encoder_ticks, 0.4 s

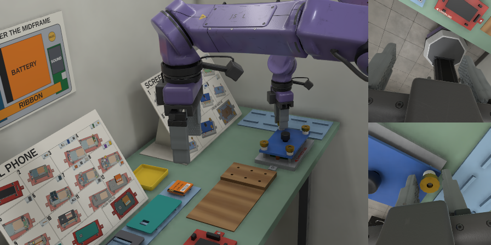R joints 139 30 -26 109 -1 -25 -47, 378 -486 72, 0 0 -100, 36 -93 0, 36. L joints 152 36 33 89 -13 -101 57, 518 277 394, 0 0 -100, 0 -100 0, 94. Torso joints 797. Base. Camera 328 1031 803, 22 -88 -43, -97 -21 -7
3631,2387,1750,3291,2036,1761,1515,36,3777,2458,2424,3062,1905,894,2699,94,797,0,0,2048

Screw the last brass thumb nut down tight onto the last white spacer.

3689,2491,1783,3295,1734,1727,1102,36,3777,2458,2424,3062,1904,894,2699,94,797,0,0,2048
